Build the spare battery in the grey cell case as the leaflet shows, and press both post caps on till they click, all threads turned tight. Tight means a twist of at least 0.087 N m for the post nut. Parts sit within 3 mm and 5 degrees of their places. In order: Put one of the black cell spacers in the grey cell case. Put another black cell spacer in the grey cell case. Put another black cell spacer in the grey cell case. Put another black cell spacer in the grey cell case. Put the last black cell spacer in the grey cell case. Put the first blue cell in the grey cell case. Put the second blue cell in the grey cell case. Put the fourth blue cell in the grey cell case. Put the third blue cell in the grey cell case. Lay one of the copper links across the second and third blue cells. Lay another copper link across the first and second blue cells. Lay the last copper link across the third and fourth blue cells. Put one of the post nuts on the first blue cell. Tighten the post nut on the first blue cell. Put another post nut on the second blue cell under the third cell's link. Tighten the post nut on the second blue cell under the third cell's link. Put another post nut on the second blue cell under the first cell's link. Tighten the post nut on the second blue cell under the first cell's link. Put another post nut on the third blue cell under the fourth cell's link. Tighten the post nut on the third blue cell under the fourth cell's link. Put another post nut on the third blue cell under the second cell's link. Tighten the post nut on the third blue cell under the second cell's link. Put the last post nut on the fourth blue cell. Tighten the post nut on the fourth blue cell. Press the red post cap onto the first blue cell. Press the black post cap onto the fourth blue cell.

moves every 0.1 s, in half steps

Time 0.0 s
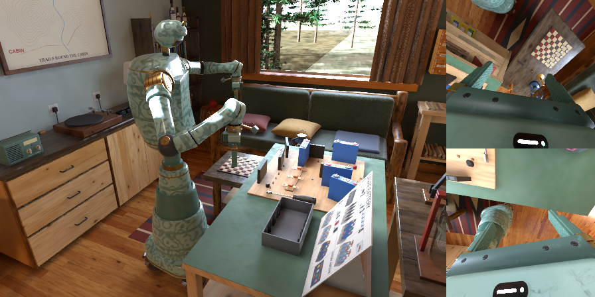C525 R510640531501600500497500400110e448616519 L516633730500600500502500600110e458586774

R504500502 L501504504
B500499497
B501496490
L504506502 B503491481
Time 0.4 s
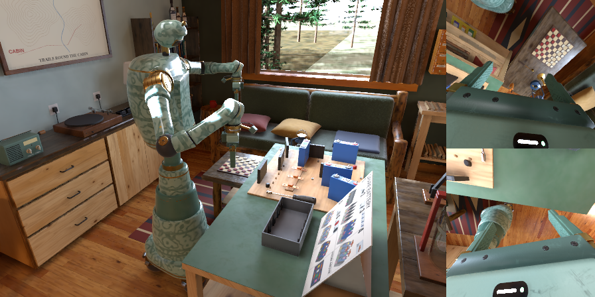C525 R508640529501600500495500400110e447616518 L518633728500600500504500600110e460586773

B504487471
B505483461
B506478451
B507475444
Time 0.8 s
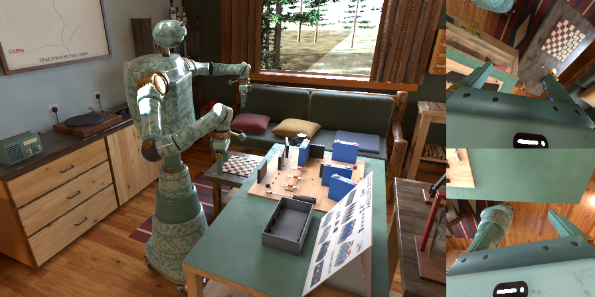C525 R496640511501600500483500401110e435616509 L530633707500600500516500599110e475586761

B508472436
B508468429
B508466425
B509465421
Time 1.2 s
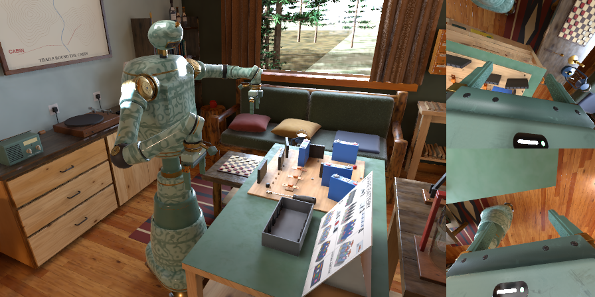C525 R470640485501600499463500407110e411616496 L544633669500600500536500593110e501586735

B509464418
B509463416
R497502496 B509464418
B509463418
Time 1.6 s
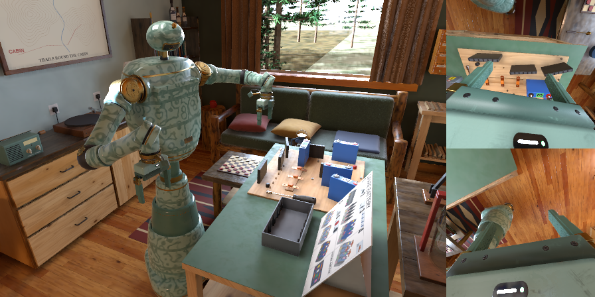C525 R435640463501600499442499419110e378617489 L552635624500600500558501582110e524586698

B509463419
B508465424
B508468428
B508471434
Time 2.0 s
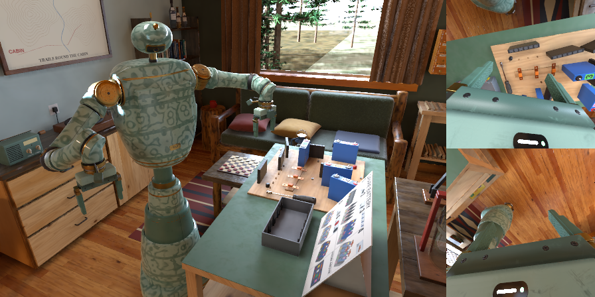C525 R398640450501600499425500433110e346617488 L546634582500600500574500567110e536586658

B507474441
B507477448
B506482459
B504486469
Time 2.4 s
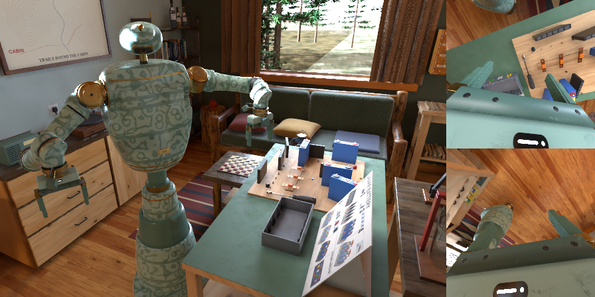C525 R373641446501600499417500445110e326617491 L538634556500600500583500556110e540586631

B503490477
B502495488
hold
hold
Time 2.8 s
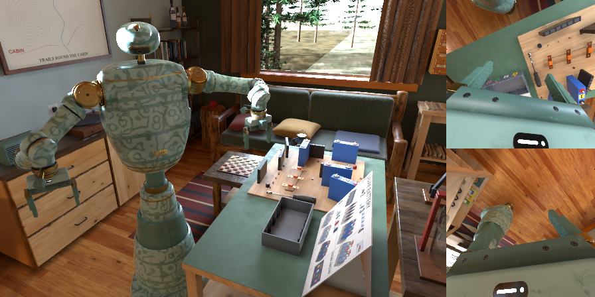C525 R367641445501600499415500447110e321617493 L536634550500600500585500553110e540586623

hold
hold
hold
hold
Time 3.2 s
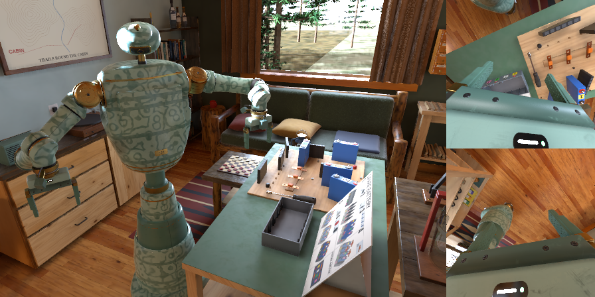C525 R367641445501600499415500447110e321617493 L536634551500600500585500553110e540586623

hold
hold
L505514491
L513530477
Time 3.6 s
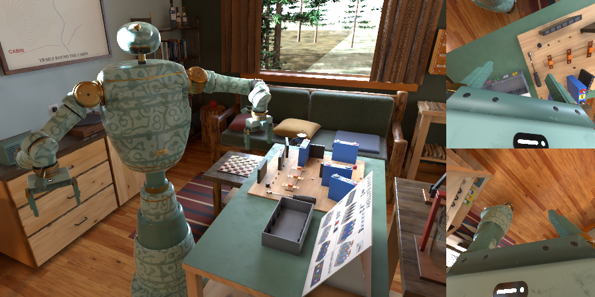C525 R367640446501600499415500447110e321617493 L537636549500600500585500553110e540586623

L523548463
L528558455
L530562453
L528558457
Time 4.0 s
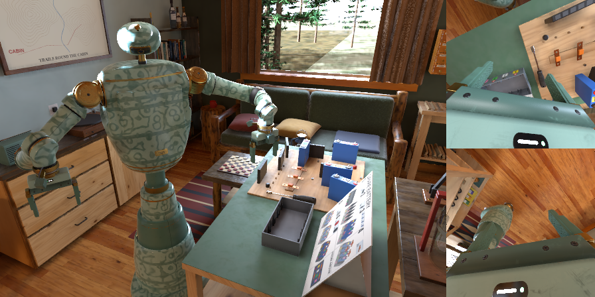C525 R368640446501600499415500447110e321617493 L543648540500600500585500553110e540595614

L521548464
L515532476
L508514487
L502504496
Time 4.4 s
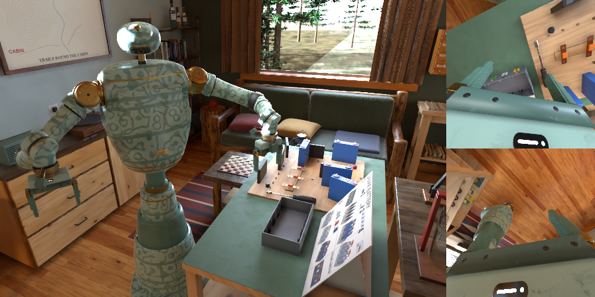C525 R368640446501600499415500447110e321617493 L545654536500600500585500553110e538600609

hold
hold
L500498500
R500502500
R500508500e502510500 L500498500e500506500
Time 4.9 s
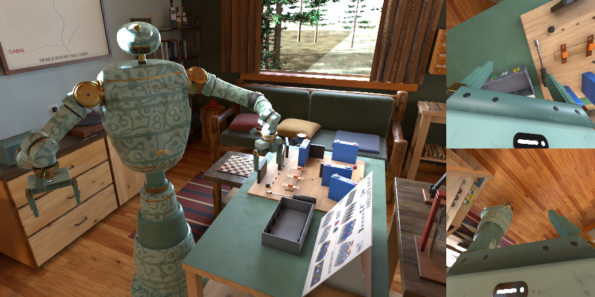C525 R368641445501600499415500447110e321617493 L545654536500600500585500553110e538600609

R500514500e500516500 Le502510500
R500518500e498520500 Le504510501
R500522500e498522500 L500496500e506510501
R500528500e500528500 Le506514501
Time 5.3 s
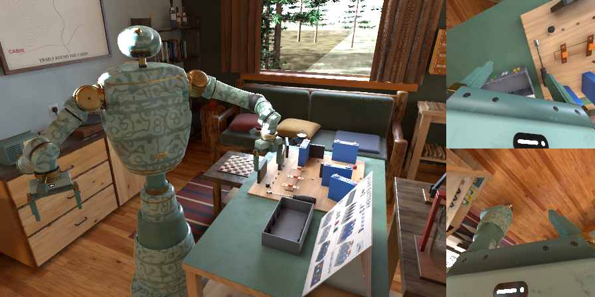C525 R368645445501600499415500447110e321621493 L545654536500600500585500553110e539602609

R500534500e500532498 Le508516499
R500538500502500500500e501536496 Le510518499
R500542498502500502500e501540496 Le510520499
R500546498502500502500e502542496 Le510522499
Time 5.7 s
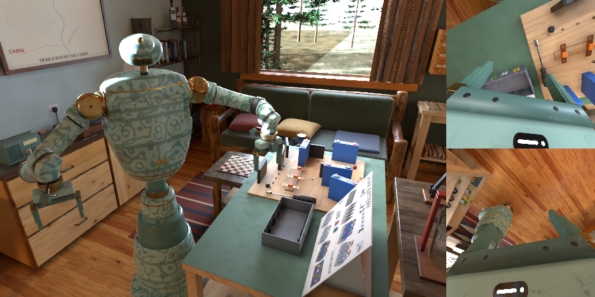C525 R368654445500600500415500447110e321629492 L545654536500600500585500553110e541606609

R500550500e502544498 Le510522497
R500552500502500502500e502546498 Le510522497
R500554498504500502500e504546497 Le510520497
R502556498e504548497 Le510522497
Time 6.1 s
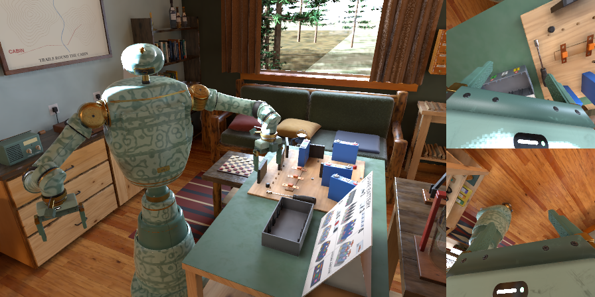C525 R368666445498600502415500447110e322638492 L546654536500600500585500553110e543610608

R500554498502500500500e502548496 L500500502e510522497
R500554500504500502500e502548496 Le511524495
R500552500e503544494 Le509522495
R502548498502500502500e503542494 Le509520495
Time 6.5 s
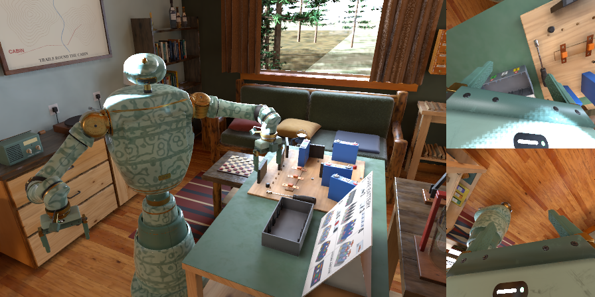C525 R368677444497600504415499447110e323648491 L545654536500600500585500553110e545615607

R500548500502500500500e501542494 L498502500e509522493
R500542500504500501500e501538494 Le509520493
R500538500e501534494 Le507518495
R500534500502500502500e503528494 Le506514497
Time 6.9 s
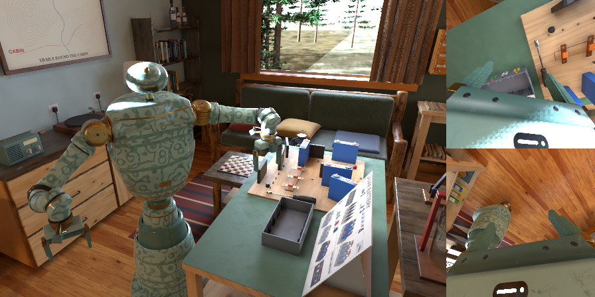C525 R368686444496600506415500447110e323656490 L545654536500600500585500553110e547619606

R500528500e502522496 Le504512497
R500520500e502518498 Le502510498
R500516500502500500500e502514498 L500502502
R500510500
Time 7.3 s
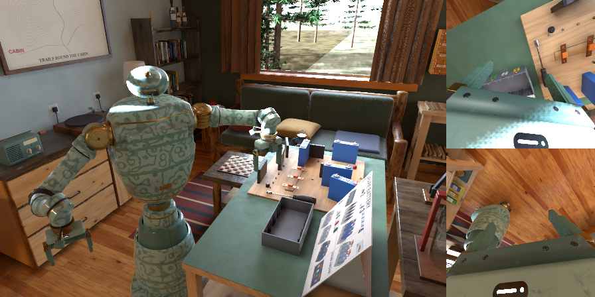C525 R368690444495600507415500447110e323660489 L545654536500600500585500553110e548621606

hold
hold
hold
L499508522500512500460
L500516548500524500460
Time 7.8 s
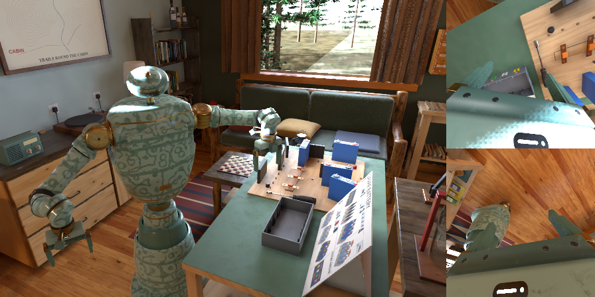C525 R368691444495600507415500447110e323661489 L545655537500600500586500551095e548621607

L500524579500538500460
L499532599500548500465
L500536609502554500500
L500534611502556500500
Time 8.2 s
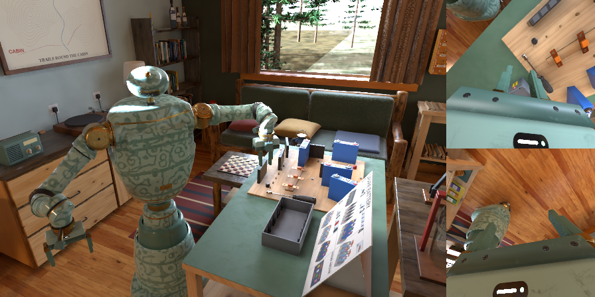C525 R368690444496600507415500447110e323661489 L546661556500600500598500521034e542615629

L499534615502558502500
L500534613500558502500e426414591
L499534605500554502500e428442575
L500534595500548500500
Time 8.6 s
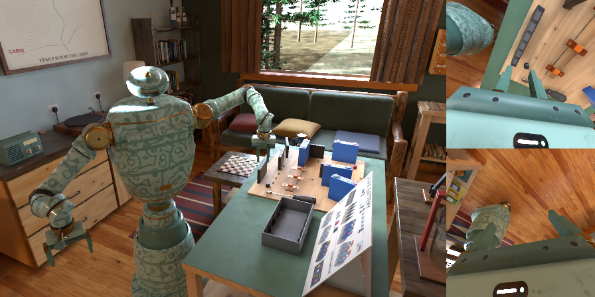C525 R368690444496600507415500447110e323661489 L546669580500600500598500480034e527597649

L499532568500536500500
L500528544500524500500
L499518520
hold
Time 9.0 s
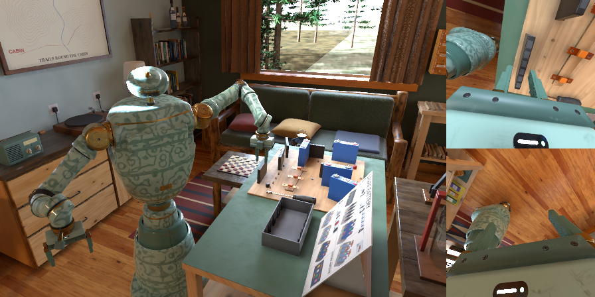C525 R368690444496600507415500447110e323661489 L546674590500600500593500462034e520595654

hold
hold
hold
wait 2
L506512503
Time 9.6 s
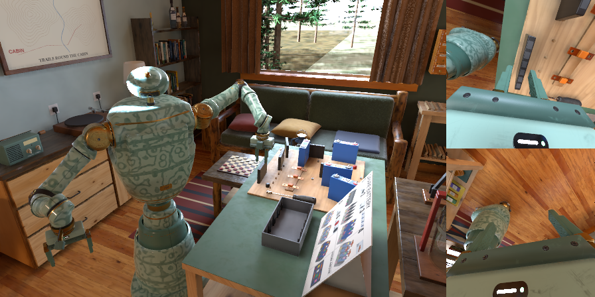C525 R368690444495600507415500447110e323661489 L546675590500600500593500462034e520595654

L512524502
L510530501
L504530501
L500524500
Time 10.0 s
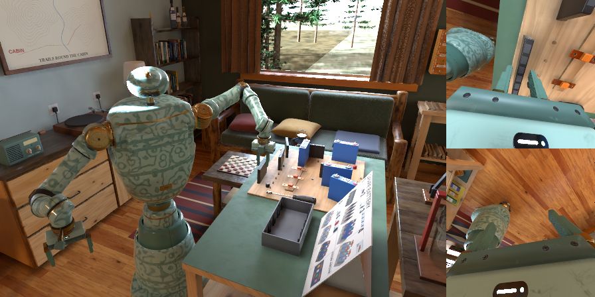C525 R368690444495600507415500447110e323661489 L547681591500600500593500462034e522596653

L500518502
hold
hold
hold
L498500500500502500465
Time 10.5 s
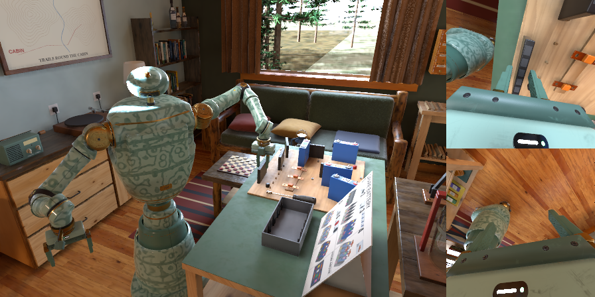C525 R368690444495600507415500447110e323661489 L547683591500600500593500462034e523597652

hold
L500500500
hold
hold
hold
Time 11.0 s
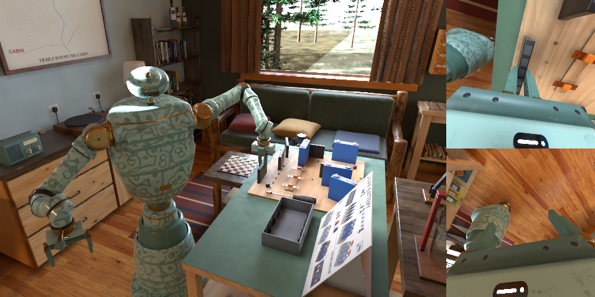C525 R368690444495600507415500447110e323661489 L547683591500600500592500462014e523597652

L500476500500498500500
L500452498e489494507
L501446490500494500500
L505452476500488500500
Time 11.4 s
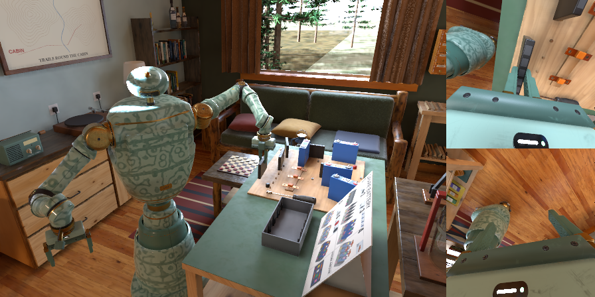C525 R368690444495600507415500447110e323661489 L548674589500600500594500465014e522596654

L514466451500476500500
L522476426500464500500
L526480405500452500500
L530480391500444500500
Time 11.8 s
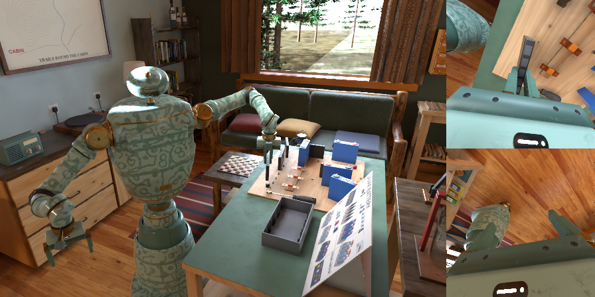C525 R368690444495600507415500447110e323661489 L552669573500600501600500493014e532601644

L531480385498440500500
L531480383498438500500e560600391
L533482383498440498500e546588381
L533482381499440496500e534562373
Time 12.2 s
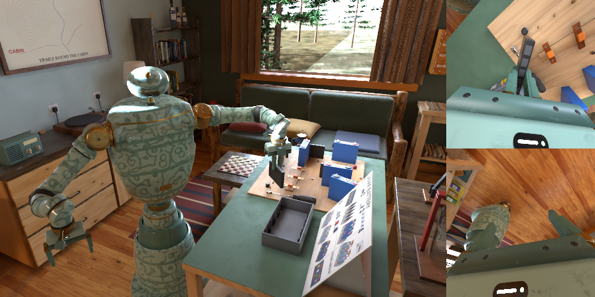C525 R369690444495600507415500447110e323661489 L559665548499600500593501536014e544620622

L531492381498438498500e523542372
L532496379500438498500
L534498379500440498500
L533498383498442498500
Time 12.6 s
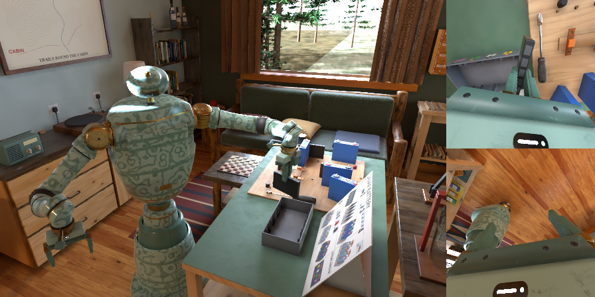C525 R368691444495600507415500447110e323661489 L566664523499600501569500572014e547626594

L530498393496444498500
L526502407499452496500
L519510434499466496500
L513516459498478498500
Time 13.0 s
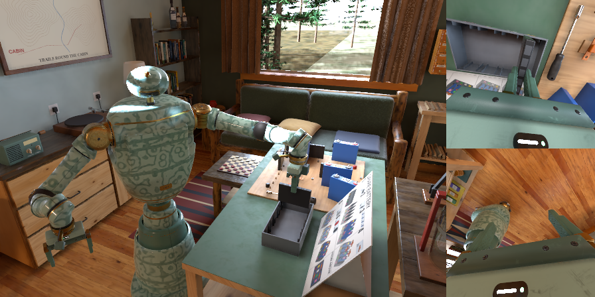C525 R368691444495600507415500447110e323661490 L570666506499600500544500590014e544625573

R500498502 L508512483498488498500
hold
hold
L502498502
hold
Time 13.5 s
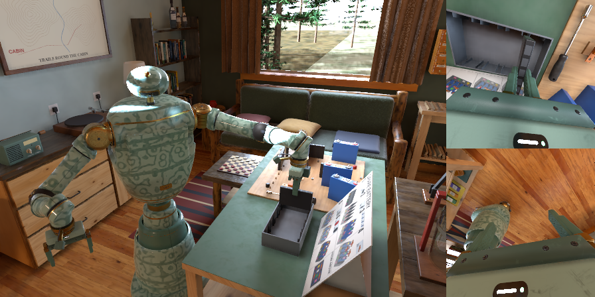C525 R368690444495600507415500447110e323661489 L571667504500600500541500591014e543626571

hold
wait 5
L498496500
L496496499
L492498501
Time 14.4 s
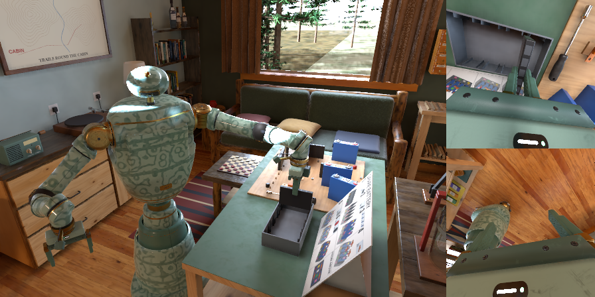C525 R368690444495600507415500447110e323661489 L570667504500600500541500591014e543625571

L492500501
L494502501
L498506500500502500500
L500508500
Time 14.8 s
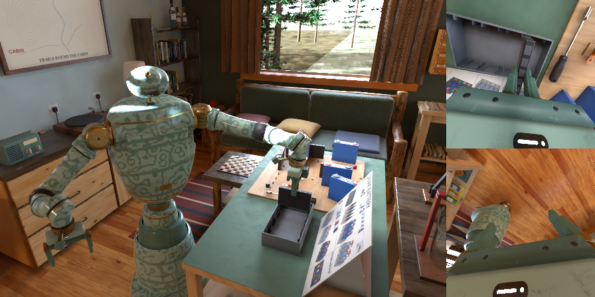C525 R368690444495600507415500447110e323661489 L569668504500600500542500591014e543626571

L500510500
L500510502
L500510502
L500510502
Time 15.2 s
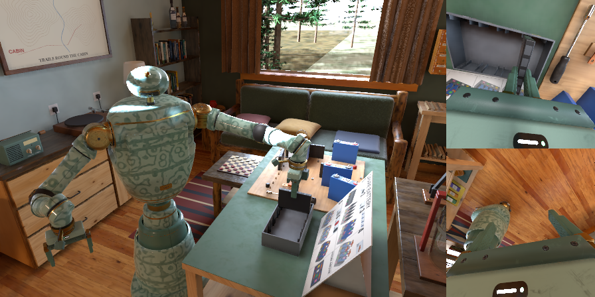C525 R368690444495600507415500447110e323661489 L569670504500600500542500591014e543627571

L498510500
L498510500
L500508502
L500510502
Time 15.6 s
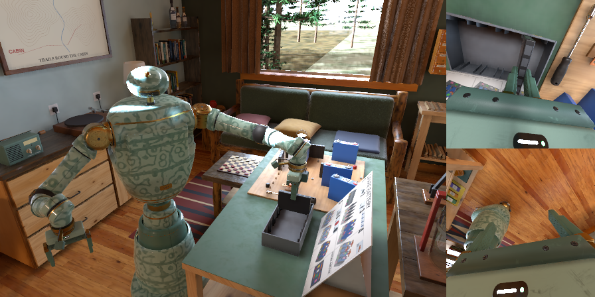C525 R368690444495600507415500447110e323661489 L569672504500600500542500591014e543628571

L500510500
L500510500
L500510500
L500510502
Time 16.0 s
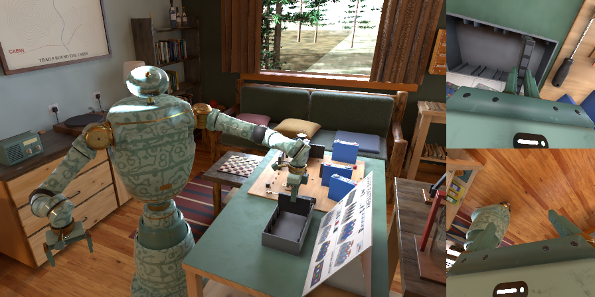C525 R368690444495600507415500447110e323661489 L569675504500600500542500591014e542629571

L500510502
L500508502
L500508500
L500510500
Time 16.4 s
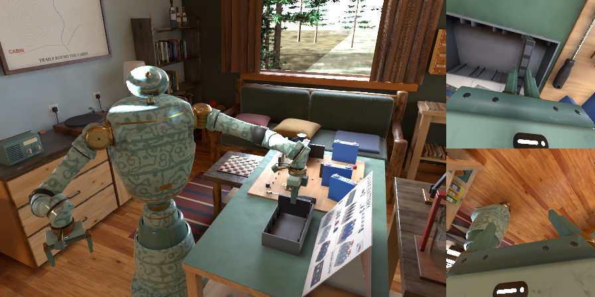C525 R368690444495600507415500447110e323661489 L569677504500600500542500591014e542631572

L498512500
L498510502
L498510502
L500508500
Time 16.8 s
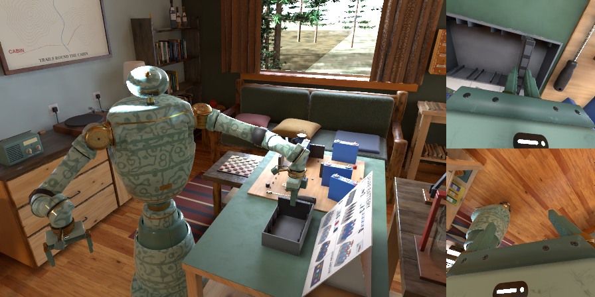C525 R368690444495600507415500447110e323661489 L569680504500600500542500591014e542632572

L500510500
L500510500
L500510502
L500510502
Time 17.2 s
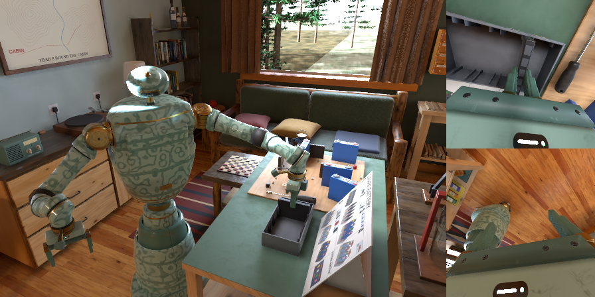C525 R368690444495600507415500447110e323661489 L569682504500600500542500591014e542633572

L500510500
L500508500
L500506500
L500504502
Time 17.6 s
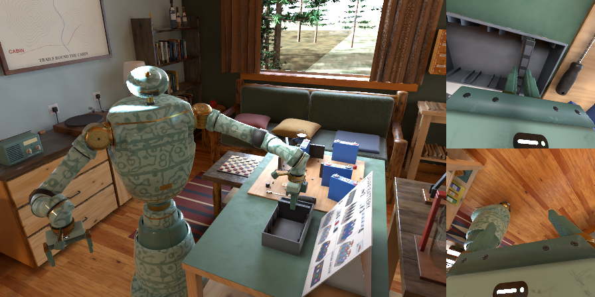C525 R368690444495600507415500447110e323661489 L569684504500600500542500591014e541634571

L498504502
hold
L500504500
hold
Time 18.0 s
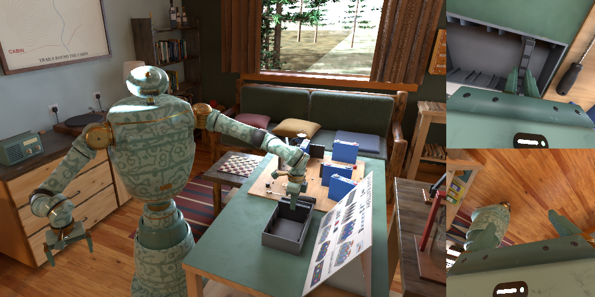C525 R368690444495600507415500447110e323661489 L569684504500600500542500591014e541634571

L500498500
hold
hold
hold
hold
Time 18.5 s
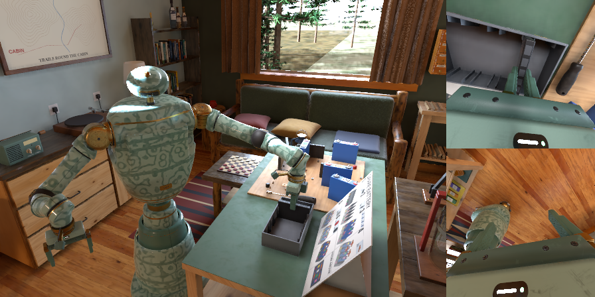C525 R368690444495600507415500447110e323661489 L569684504500600500542500591014e541634571

hold
L498500502500500500511
hold
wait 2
L500498500
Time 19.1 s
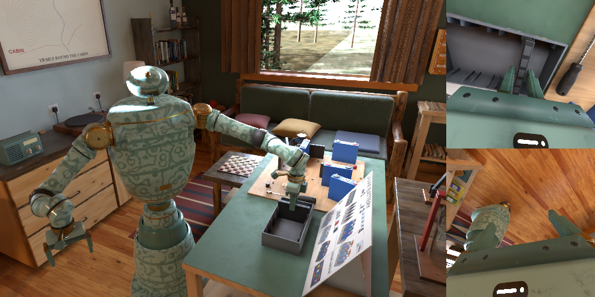C525 R368690444495600507415500447110e323661489 L569684504500600500542500591025e541634572

L500484500
L500460502500500498500
L501446510500502498500
L499448522500506500510
